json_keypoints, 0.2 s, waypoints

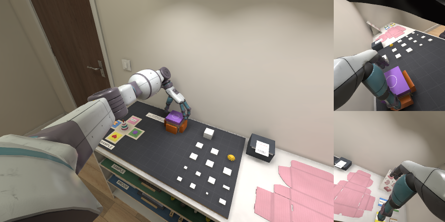R 631 -441 534, 0 0 -100, 100 0 0, 119, tips 21 -14 152, 30 130 154, 6 130 155. L 770 495 124, -10 -7 -99, -17 98 -5, 119, tips 22 13 152, 30 -128 154, 5 -129 155. Base. Head 39 37. Camera 141 55 723, 62 51 -60, 63 -77 0
{"right": {"points": [631.1, -441.5, 654.3, 561.7, -441.5, 534.3, 700.7, -441.2, 534.4], "thumb": [21.3, -13.6, 151.9], "index": [29.9, 129.6, 153.6], "middle": [5.8, 130.3, 154.5]}, "left": {"points": [781.7, 503.8, 243.3, 758.5, 563.9, 120.5, 781.7, 427.0, 127.9], "thumb": [21.8, 12.9, 151.7], "index": [29.9, -127.8, 154.2], "middle": [5.3, -129.1, 154.9]}, "base": [0.0, 0.0, 0.000], "head": [0.687, 0.647]}

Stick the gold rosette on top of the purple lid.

{"right": {"points": [631.3, -441.5, 654.2, 561.8, -441.5, 534.2, 700.8, -441.2, 534.3], "thumb": [21.2, -13.5, 151.9]}, "left": {"points": [781.9, 503.9, 260.5, 758.6, 563.8, 137.6, 781.9, 426.9, 145.2], "thumb": [21.8, 13.1, 151.6], "index": [29.9, -129.5, 153.6], "middle": [5.4, -128.9, 154.8]}, "base": [-0.2, 0.1, 0.000]}
